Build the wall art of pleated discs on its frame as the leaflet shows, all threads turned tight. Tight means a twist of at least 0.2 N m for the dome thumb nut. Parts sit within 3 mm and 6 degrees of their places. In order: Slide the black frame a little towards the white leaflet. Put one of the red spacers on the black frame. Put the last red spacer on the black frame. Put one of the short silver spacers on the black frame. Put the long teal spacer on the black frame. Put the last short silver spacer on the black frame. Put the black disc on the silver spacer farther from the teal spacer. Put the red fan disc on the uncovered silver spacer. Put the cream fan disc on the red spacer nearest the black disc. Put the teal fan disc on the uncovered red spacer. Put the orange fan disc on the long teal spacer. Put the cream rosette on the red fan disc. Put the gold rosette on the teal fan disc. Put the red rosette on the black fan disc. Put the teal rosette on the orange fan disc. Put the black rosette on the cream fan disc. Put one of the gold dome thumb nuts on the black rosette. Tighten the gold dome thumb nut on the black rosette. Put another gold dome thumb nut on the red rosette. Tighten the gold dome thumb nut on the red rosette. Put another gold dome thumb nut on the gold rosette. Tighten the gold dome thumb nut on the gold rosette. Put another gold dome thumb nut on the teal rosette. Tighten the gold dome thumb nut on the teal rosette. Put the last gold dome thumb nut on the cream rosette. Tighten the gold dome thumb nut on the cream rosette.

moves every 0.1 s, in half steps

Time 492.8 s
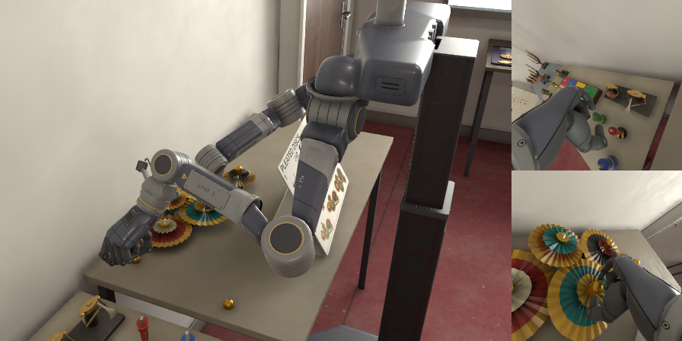C530 R462722578500600500479500598020t516522606i517571608m507543570r490540561l478540554e523655604 L430687468501600500584499555019t516477607i517429608m506457574r490460566l479461559e513651435

R503500501500464500500m500500504r500500502l500500502
Rr500500502
Rr500500502l501500502
Rm500500501r500500502
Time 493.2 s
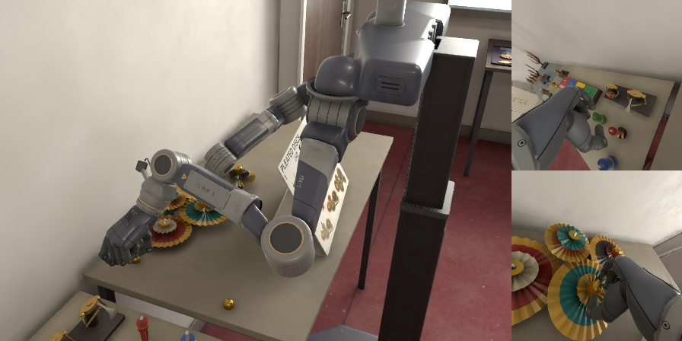C530 R462722578501600500464500593019t516523607i517571608m507543573r490540564l478540557e525656608 L430687468501600500584499555019t516477607i517429608m506457574r490460566l479461559e513651435

Rt501504500i500496500r500500502l501499503
R501498502500502500500t501505500i500495500
R501496502i501495500
R503496501500504500500t500498500i501495500
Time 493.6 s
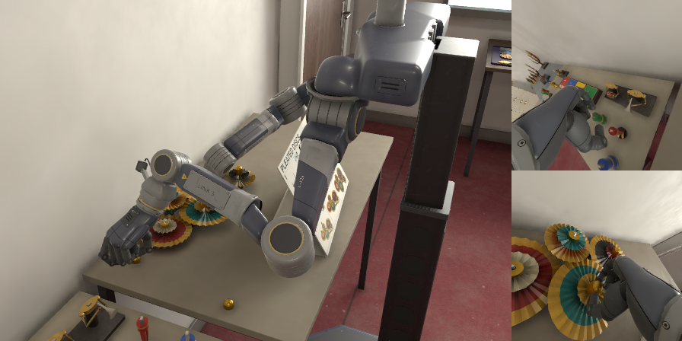C530 R462722578501600500465500593013t517527607i517566608m507543574r490540566l479539559e525655608 L430687468501600500584499555019t516477607i517429608m506457574r490460566l479461559e513651435

Ri500499500
R503498501498504501500t501505497i501494497m500500499r500500499l500501499
R503498501t501514494i502488493m500500497r500500497l500500498
R503498501500504500500t501518492i503483490l501500497
